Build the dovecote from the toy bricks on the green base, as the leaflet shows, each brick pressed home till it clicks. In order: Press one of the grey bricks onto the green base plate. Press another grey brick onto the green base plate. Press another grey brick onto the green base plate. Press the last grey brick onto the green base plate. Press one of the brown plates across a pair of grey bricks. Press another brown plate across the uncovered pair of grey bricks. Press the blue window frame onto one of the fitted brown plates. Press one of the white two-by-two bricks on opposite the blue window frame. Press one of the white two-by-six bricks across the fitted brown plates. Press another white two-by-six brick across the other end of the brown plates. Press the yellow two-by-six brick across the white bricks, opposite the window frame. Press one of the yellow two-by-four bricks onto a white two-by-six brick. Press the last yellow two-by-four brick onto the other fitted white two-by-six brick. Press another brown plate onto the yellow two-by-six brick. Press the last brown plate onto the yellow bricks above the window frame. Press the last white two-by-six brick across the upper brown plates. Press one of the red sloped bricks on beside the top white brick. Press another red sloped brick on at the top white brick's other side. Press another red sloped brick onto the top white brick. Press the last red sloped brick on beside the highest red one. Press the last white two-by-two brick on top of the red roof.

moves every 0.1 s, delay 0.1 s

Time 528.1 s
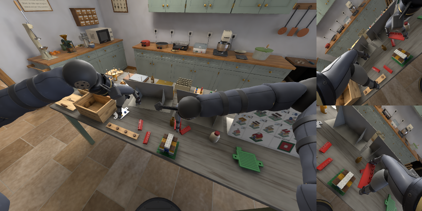C544 R524613335500600499518501598091t515493624i523599626m506598626r490543555l478542550e600544302 L467581330500600500446500416093t515507624i523399626m507400625r490460566l478460559e381557285 E500543

R473559504500510500500e458537522 L463456498500474501500
R476557503500510500500e462540515 L467460498500476501500
R480554503500509500500e467540509 L473467499499481500500
R487544503501507500500e477531504 L485480500499489500500
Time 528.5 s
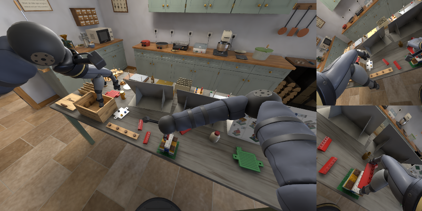C544 R513638336500600499532501595091t515493624i523599626m506598626r490543555l478542550e583560311 L452563330500600501481501402093t515507624i523399626m507400625r490460566l478460559e378547280 E500543

R494534501501504500500e486522501
R499519500e494511500
hold
hold
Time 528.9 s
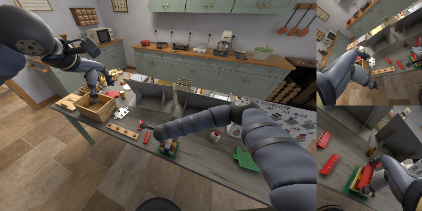C544 R510650337500600500537500593091t515493624i523599626m506598626r490543555l478542550e575570312 L449560330500600500487500401093t515507624i523399626m507400625r490460566l478460559e377545279 E500543

hold
hold
hold
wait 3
R499504499501500501500
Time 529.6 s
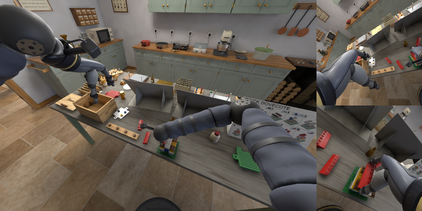C544 R510650337500600500537500593091t515493624i523599626m506598626r490543555l478542550e575570312 L449560330500600500486500401093t515507624i523399626m507400625r490460566l478460559e377545279 E500543

R498510498503499501500
R499513497
R501513498
R502511500
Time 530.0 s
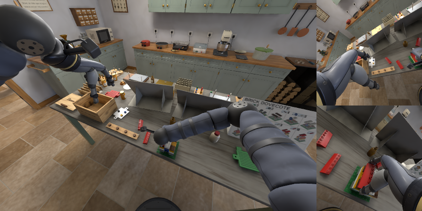C544 R510654336499600503536498593091t515493624i523599626m506598626r490543555l478542550e575573312 L449560330500600500486500401093t515507624i523399626m507400625r490460566l478460559e377545279 E500543

R501508500
hold
hold
hold
R500501499
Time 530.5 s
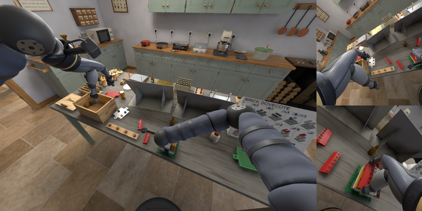C544 R510656336499600503536498593091t515493624i523599626m506598626r490543555l478542550e574575312 L449560330500600500486500401093t515507624i523399626m507400625r490460566l478460559e377545279 E500543

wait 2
R500502499
R500504499
R500508499
R500511499e496504500
R500514499e495505500
R501516499
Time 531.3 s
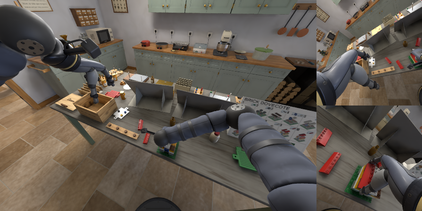C543 R510657337499600504536497593091t514493624i523599626m506598626r490543555l478542550e573575312 L449559330500600500486500401093t515507624i523399626m507400625r490460566l478460559e377545280 E500543

R501517499t502542500i500485503m500481499
hold
hold
R501511499
